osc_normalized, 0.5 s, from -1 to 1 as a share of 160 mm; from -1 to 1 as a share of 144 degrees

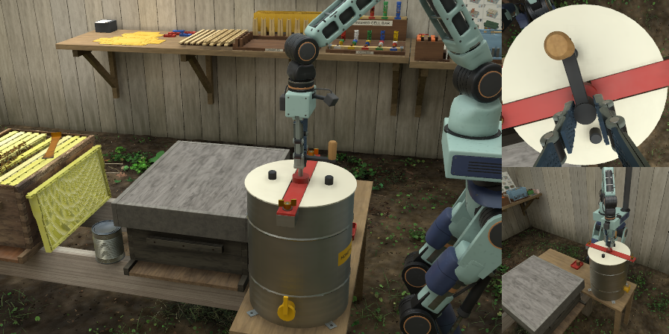R 466 264 430, -1 0 -100, 2 100 0, 27. Base. Camera 232 1605 1000, 24 -88 -40, -97 -25 -2

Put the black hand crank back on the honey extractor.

[0.000, -0.001, 0.006, 0.001, -0.001, 0.000, 0.38, 0.000, 0.000, 0.000]
